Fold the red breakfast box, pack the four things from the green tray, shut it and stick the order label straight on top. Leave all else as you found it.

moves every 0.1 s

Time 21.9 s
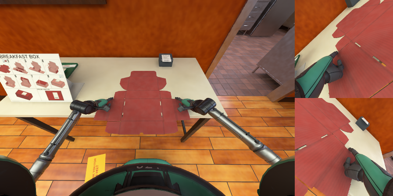C552 R558640333500600495489505599000t527583586i532645595m506540564r490538558l479538555e606583240 L433640333500600496491496401000t526416588i524356596m505460564r490462558l479462554e408594230 E500548

Rt499501501i489492509 Li510505505
Ri489491510 Li510503503
R502501499t499500501i489491509 L503502497497502501500i510501500
R503488503499499500500i489491509 L506489496497504501500i510501499
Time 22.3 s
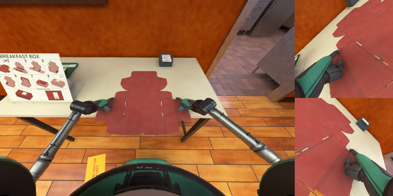C552 R558639333501600495488505599000t526584587i524643598m506540564r490538558l479538555e607583239 L434640332500600495490495401000t526416588i531355594m505460564r490462558l479462554e408594229 E500548

R503473508501496501500 L509477493498507501500i506500499
R501470513505491503500i499497503 L514478485499512501500i498501501
R499476515508487504500i507505496 L519490474498516501500i493501502
R500482515510484505500i508507493 L522498468498518500500i492502503
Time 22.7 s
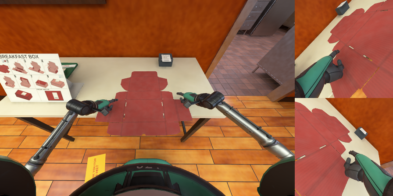C552 R558629338497600503474496596000t526584587i522640602m506540564r490538558l479538555e610578241 L440633324497600493473493404000t526416588i531356596m505460564r490462558l479462554e403591227 E500548

R500483516510484505500i506506494 L523499468499519500500
R501484517510484505500i503504495 L523499469499519500500
R501484517510484506500i502504495 L523499469499518500500i499500500
R501484517511484506500i501504495 L523499469499518500500
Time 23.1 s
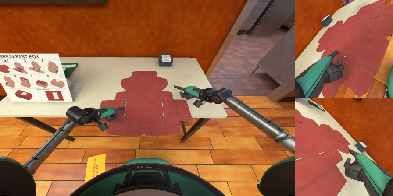C552 R558622346487598516453480586000t526584587i526644597m506540564r490538558l479538555e614572243 L450633311495600493448492415000t526416588i527357597m505460564r490462558l479462554e399587221 E500548

R501484517511484506500 L523499468499519500500
R501484517511484505500 L523499468499519500500
R502485516510485505500 L523498468499518500500
R501490510507491504500 L523498469499518500500
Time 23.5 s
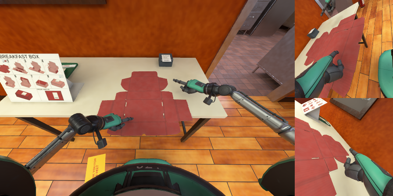C552 R558615353476593526438464570000t526584587i527646594m506540564r490538558l479538555e615570247 L459632298492600494428490432000t526416588i527357597m505460564r490462558l479462554e395583219 E500548

R500496504i500499501 L522500470499518500500
L517506476499514500500
Ri500499501 L512512483499510500500
Ri500498502 L506510491
